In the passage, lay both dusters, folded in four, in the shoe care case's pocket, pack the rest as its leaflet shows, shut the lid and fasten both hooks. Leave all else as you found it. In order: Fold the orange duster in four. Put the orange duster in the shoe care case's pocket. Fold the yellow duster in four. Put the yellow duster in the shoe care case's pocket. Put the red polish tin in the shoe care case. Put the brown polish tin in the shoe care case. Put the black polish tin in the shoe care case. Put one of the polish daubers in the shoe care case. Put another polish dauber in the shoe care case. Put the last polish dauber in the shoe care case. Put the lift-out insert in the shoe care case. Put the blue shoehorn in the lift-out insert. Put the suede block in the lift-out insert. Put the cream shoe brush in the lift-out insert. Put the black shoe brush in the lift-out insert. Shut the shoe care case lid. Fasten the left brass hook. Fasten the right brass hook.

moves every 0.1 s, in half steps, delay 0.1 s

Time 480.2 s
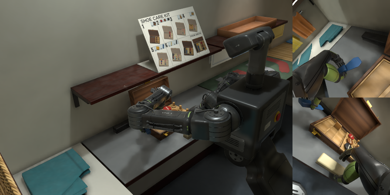C529 R553715554505600505436500577054t515513624i524581626m507581625r490541566l479539560e613672594 L488708539499600500590501544019t515470625i524436625m506436626r490457556l478458551e484649482

L547500535501486498500e535472559
L545502533501486498500e538476556
L545502533500486500500e538484551
L545500533500488500500e541492548
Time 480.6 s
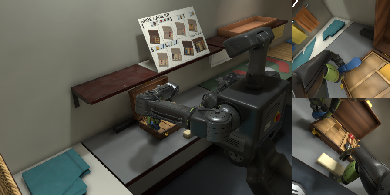C529 R554715554505600505436500577054t515513624i524581626m507581625r490541566l479539560e613672594 L499709548500600500584500555019t515470625i524436625m506436626r490457556l478458551e492643495

L542504531501488498500e537506540
L539504528501488498500e537508537
L532506523500492500500e533518532
L525508517500494500500e527520524
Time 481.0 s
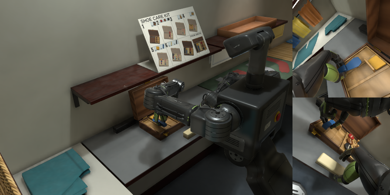C529 R554715554505600505436500577054t515513624i524581626m507581625r490541566l479539560e613672594 L508710555500600500578500563019t515470625i524436625m506436626r490457556l478458551e501643504

L517510514e519522515
L514510511503498500500e516522512
L511510506e511520509
L506504505
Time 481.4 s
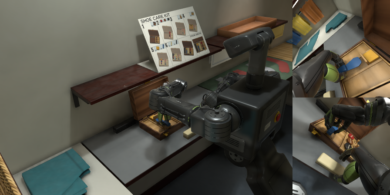C529 R554715554505600505436500577054t515513624i524581626m507581625r490541566l479539560e613672594 L512712559500600500576500565019t515470625i524436625m506436626r490457556l478458551e505648508

L503502500500500500500
L501498498
hold
hold
hold
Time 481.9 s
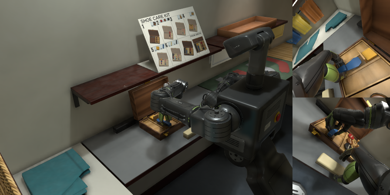C529 R554715554505600505436500577054t515513624i524581626m507581625r490541566l479539560e613672594 L513713560500600500576500565019t515470625i524436625m506436626r490457556l478458551e507649509

Lt499486496
hold
hold
L498496496
hold
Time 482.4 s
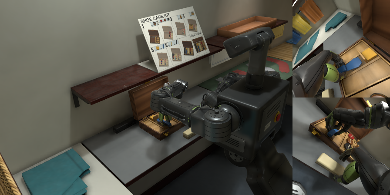C529 R554715554505600505436500577054t515513624i524581626m507581625r490541566l479539560e613672594 L513713560500600500576500565019t514470625i524436625m506436626r490457556l478458551e507649509

L500498497
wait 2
L498498499
L497500500500498500500
L494502501
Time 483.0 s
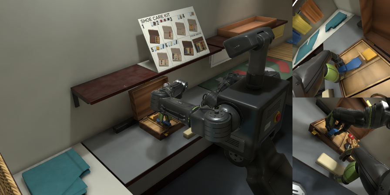C529 R554715554505600505436500577054t515513624i524581626m507581625r490541566l479539560e613672594 L513713560500600500576500565019t514470625i524436625m506436626r490457556l478458551e506649509

L494502501t501486496m499508497
L494504501
L497504500
L501502498
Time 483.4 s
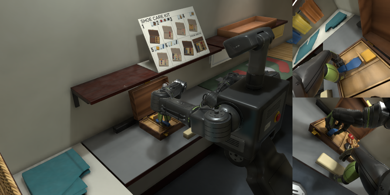C529 R554715554505600505436500577054t515513624i524581626m507581625r490541566l479539560e613672594 L512714561500600500575500566019t514470625i524436625m506436626r490457556l478458551e507650509

L501500498
L500500497
hold
hold
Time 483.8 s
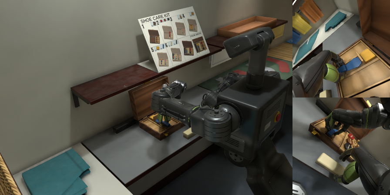C529 R554715554505600505436500577054t515513624i524581626m507581625r490541566l479539560e613672594 L512715561500600500575500566019t514470625i524436625m506436626r490457556l478458551e507650509

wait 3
L500500497
L500502497
L501504496
L502502497
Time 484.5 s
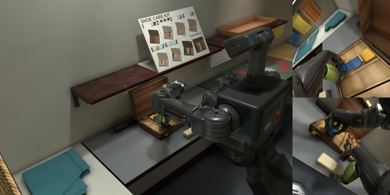C529 R554715554505600505436500577054t515513624i524581626m507581625r490541566l479539560e613672594 L512716561500600500575500566019t514470625i524436625m506436626r490457556l478458551e507650509

L501500498
Le501510498
L500498497
hold
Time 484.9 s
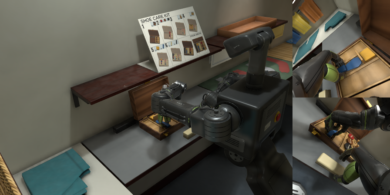C529 R554715554505600505436500577054t515513624i524581626m507581625r490541566l479539560e613672594 L512716561500600500575500566019t514470625i524436625m506436626r490457556l478458551e507652509

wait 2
Lt501493498i500503499m500504499
Lt501500500i500501500m500501500
Lt500502500i500498500m500498500
Lt500504500i500496500m500496500
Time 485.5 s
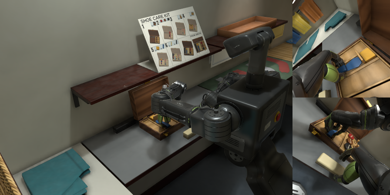C529 R554715554505600505436500577054t515513624i524581626m507581625r490541566l479539560e613672594 L512716561500600500575500566021t515471625i524436625m506436626r490457556l478458551e507652509

Lt500510500i500489500m500489500r500501502l500501501
Lt500514499i500486500m500486499r500500504l501502505
Lt500510499i500490500r500501504l500501504
Lm501495500r500503504l501502504
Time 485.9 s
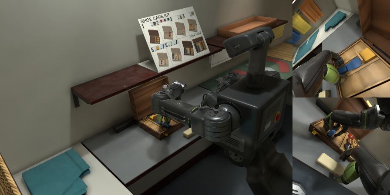C529 R554715554505600505436500577054t515513624i524581626m507581625r490541566l479539560e613672594 L512716561500600500575500566041t515481625i524425626m506425626r490458558l478459552e507652509

Lt500501500m501499500r500502504l501501504
Lr500501505l501501504
hold
hold
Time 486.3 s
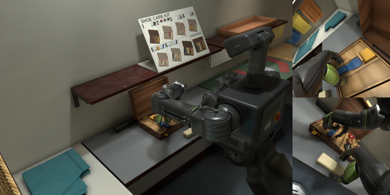C529 R554715554505600505436500577054t515513624i524581626m507581625r490541566l479539560e613672594 L512716561500600500575500566050t515486624i524421625m507420625r490460564l479461558e507652509

L500496497r500500501l500500501
hold
L500494497
L500492497
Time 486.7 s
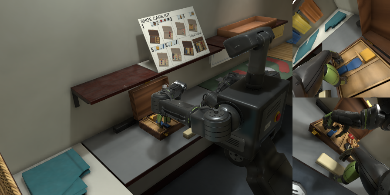C529 R554715554505600505436500577054t515513624i524581626m507581625r490541566l479539560e613672594 L512716561500600500575500566050t515486624i524421625m507420625r490460566l479461560e507652509

L501490498
L501488498
L500490497
L500494497
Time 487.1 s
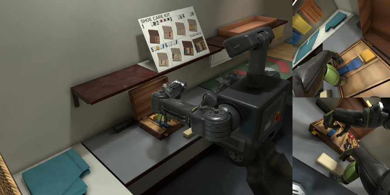C529 R554715554505600505436500577054t515513624i524581626m507581625r490541566l479539560e613672594 L512714561500600500575500566050t515486624i524421625m507420625r490460566l479461560e507651509

hold
hold
L498494496
L495488493499502502500
L487484487498508503500
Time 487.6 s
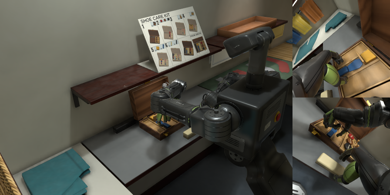C529 R554715554505600505436500577054t515513624i524581626m507581625r490541566l479539560e613672594 L511713561500600500575500566050t515486624i524421625m507420625r490460566l479461560e507651509

L479482481496516505500e478474483
L467484471498524506500e466466473
L456486465498530506500
L449488462495532506500
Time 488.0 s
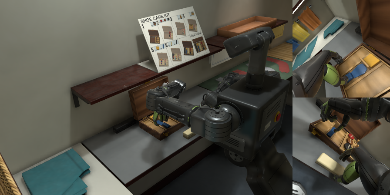C529 R554715554505600505436500577054t515513624i524581626m507581625r490541566l479539560e613672594 L506710556496600498584505554050t515486624i524421625m507420625r490460566l479461560e502646505

L449492462495534506500
L451492468497536507500
L452494474498536506500
L454498481499534504500
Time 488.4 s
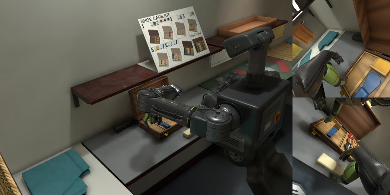C529 R553715554505600505436500577054t515513624i524581626m507581625r490541566l479539560e613672594 L494709549490599497595510530050t515486624i524421625m507420625r490460566l479461560e492641495

L454502487499536504500
L456500491500536503500e475484457
L457500493500536503500e477482456
L457500493502536504500e479484455
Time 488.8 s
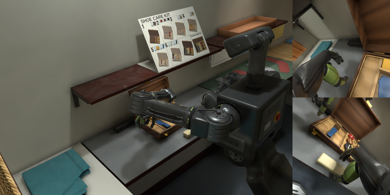C529 R553715554505600505436500577054t515513624i524581626m507581625r490541566l479539560e613672594 L484709547488599500599512503050t515486624i524421625m507420625r490460566l479461560e486638485

L456502491502534504500e477492448
L456502491500534503500e478496447
L455500495500536503500e481494447
L458502502500536503500e487494456
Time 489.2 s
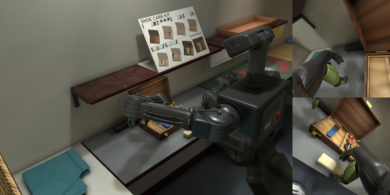C529 R553715554505600505436500577054t515513624i524581626m507581625r490541566l479539560e613671594 L474710546486599504596514476050t515486624i524421625m507420625r490460566l479461560e481635474

L460500514500534503500e491500470
L461502530500534500500e496504486
L463504542498532499500
L464504548500532500500
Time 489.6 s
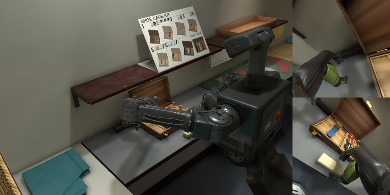C529 R553715554505600505436500577054t515513624i524581626m507581625r490541566l479539560e613672594 L465711550487599507586515451050t515486624i524421625m507420625r490460566l479461560e478635467

L468504549501532498500
L471506546501528498500
L475504544500524500500e509504527
L480502541500518500500
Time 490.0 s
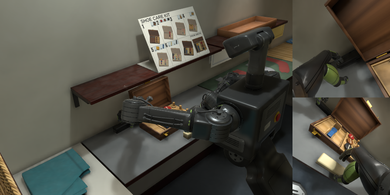C529 R553715554505600505436500577054t515513624i524581626m507581625r490541566l479539560e613672594 L457713561490599509573514433050t515486624i524421625m507420625r490460566l479461560e479637470

L488502537501514498500
L492504532500510497500
L490502528498508499500
L494500521500508500500
